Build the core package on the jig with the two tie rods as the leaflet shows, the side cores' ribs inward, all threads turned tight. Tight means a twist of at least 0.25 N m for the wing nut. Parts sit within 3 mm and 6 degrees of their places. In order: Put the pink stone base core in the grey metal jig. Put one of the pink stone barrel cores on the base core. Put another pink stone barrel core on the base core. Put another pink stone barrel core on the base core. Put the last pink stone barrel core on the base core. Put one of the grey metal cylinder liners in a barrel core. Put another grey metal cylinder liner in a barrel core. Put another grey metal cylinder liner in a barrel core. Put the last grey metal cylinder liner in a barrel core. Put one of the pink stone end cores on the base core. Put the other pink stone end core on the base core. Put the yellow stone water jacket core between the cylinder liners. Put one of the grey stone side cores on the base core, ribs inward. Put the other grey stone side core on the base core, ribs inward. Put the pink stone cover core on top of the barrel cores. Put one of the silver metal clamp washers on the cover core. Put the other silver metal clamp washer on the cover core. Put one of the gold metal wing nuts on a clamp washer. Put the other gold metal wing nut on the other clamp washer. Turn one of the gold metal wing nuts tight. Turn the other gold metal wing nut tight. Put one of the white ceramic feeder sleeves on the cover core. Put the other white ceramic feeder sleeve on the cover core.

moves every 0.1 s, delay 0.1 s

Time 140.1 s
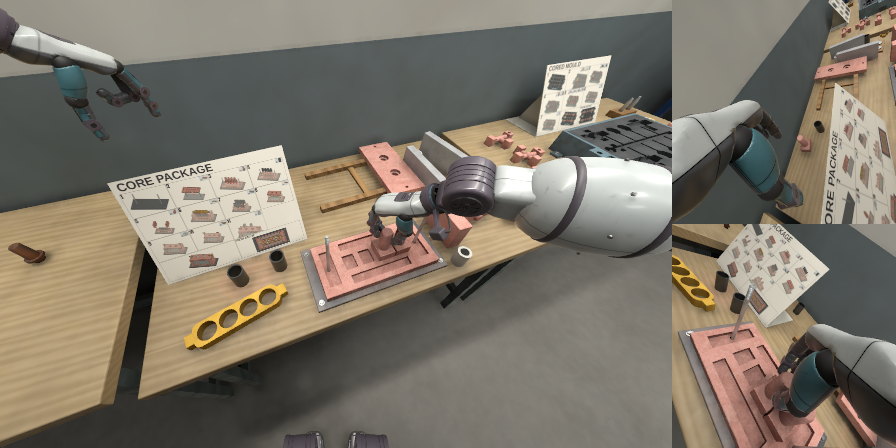C551 R534624340500600501421500562029t522530653i531580655m505579654e657553275 L386561373500600500450500413066t522501653i521384655m508445593e333524246 E500551

R500487500t500492500i499510500m500511500e499491502
R501480501t500501500i499501500m500503500
R507470503499501500500t500500501i499501500m501502500
R517464505499503500500t500498500i500503500m501504500
R534466511500506500500t500497500i500505500
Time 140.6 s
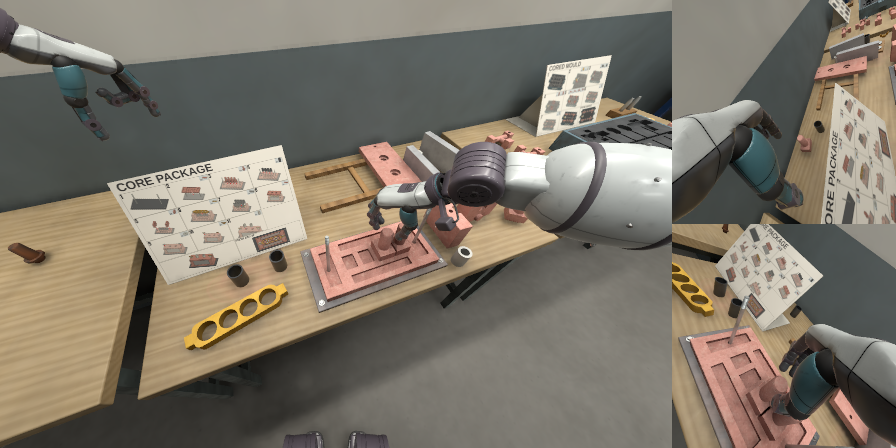C551 R535616341500600500422500562043t522525653i530588655m505589654e658549274 L386561373500600500450500413066t522501653i521384655m508445593e333524246 E500551

R549473516500508500500
R557477519499510500500e516487465
R558479520499510500500e514487467
R558487520500510500500e512492468
R559498520500510499500e511497470
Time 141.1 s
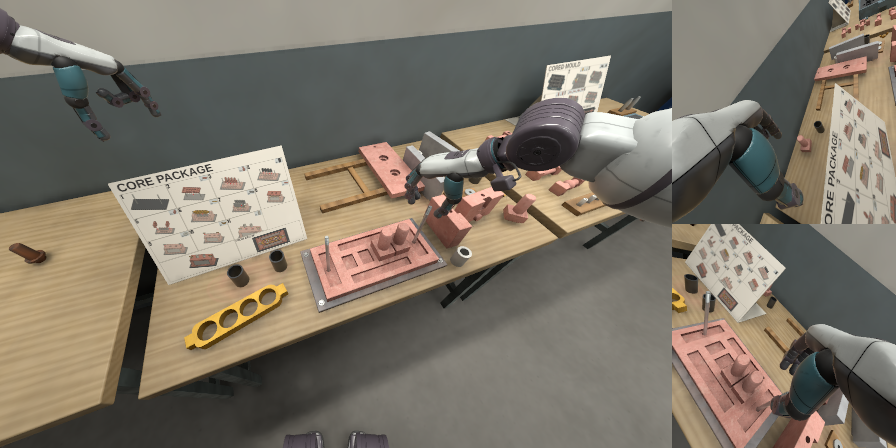C551 R559601349500600500432500573050t521522653i530593655m506593654e666542259 L386561373500600500450500413066t522501653i521384655m508445593e333524247 E500551

R560506520500510499500e509499473
R560511520500511499500e507500477
R560513520500511500500e505499481
R560512520500510500500
R560512520500510499500
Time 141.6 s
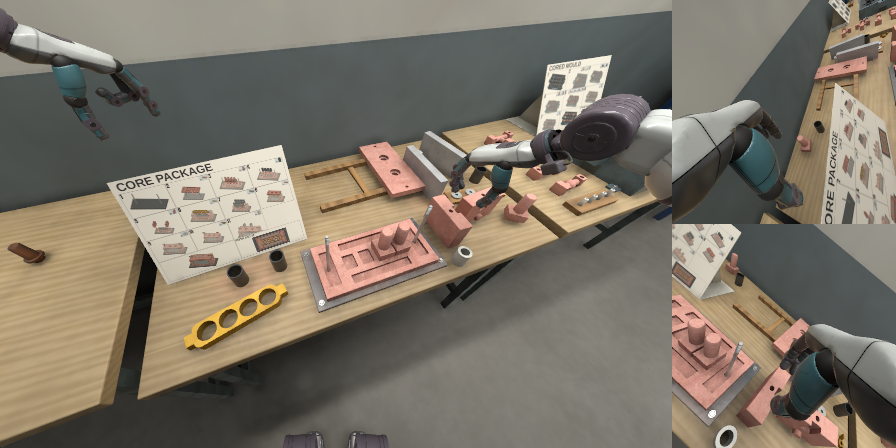C551 R591603360500600499447500585050t522522653i530593655m506593654e670540245 L386560373500600500450500413066t522501653i521384655m508445593e333524246 E500551

R559512520500510499500
R559512520501511499500
R560512520501511499500
R560513519500510499500
R559512520500510499500
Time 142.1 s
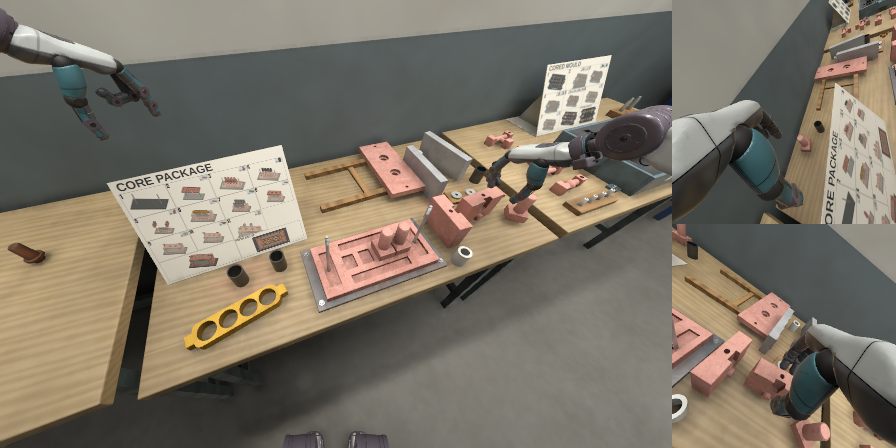C551 R623610370500600499464501593050t522522653i530593655m506593654e671541241 L386561373500600500450500413066t522501653i521384655m508445593e333524246 E500551

R559512520501510499500e499499505
R557512519501510499500
R549511517501509499500
R537513513500507499500
R520512507
